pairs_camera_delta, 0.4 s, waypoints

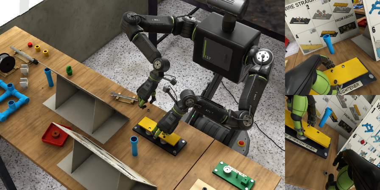R 26 53 1947, 2 69 72, -74 49 -45, 13, tips 17 27 106, 17 67 107, 6 44 74, -10 40 66, -22 39 60. L 77 161 1822, -23 47 85, 61 -61 50, 51, tips 15 -15 124, 24 -81 126, 6 -81 126, -10 -43 56, -22 -41 51. Base. Camera 1497, -2 -68 -73

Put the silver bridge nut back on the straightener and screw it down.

R: position x=+0 y=+0 z=+0 grip=-2 thumb thumb_x=+0 thumb_y=+1 thumb_z=+0 index index_x=+0 index_y=-2 index_z=+0 middle middle_x=+0 middle_y=+0 middle_z=+1 ring ring_x=+0 ring_y=+0 ring_z=+1 little little_x=+0 little_y=+0 little_z=+0 | L: position x=+0 y=+3 z=+3 grip=-15 thumb thumb_x=+3 thumb_y=-32 thumb_z=-8 index index_x=-1 index_y=+17 index_z=-3 middle middle_x=+0 middle_y=+16 middle_z=-4 ring ring_x=+0 ring_y=+0 ring_z=+0 little little_x=+1 little_y=+0 little_z=+1 | base forward=+0 left=+0 turn_left=+0.0
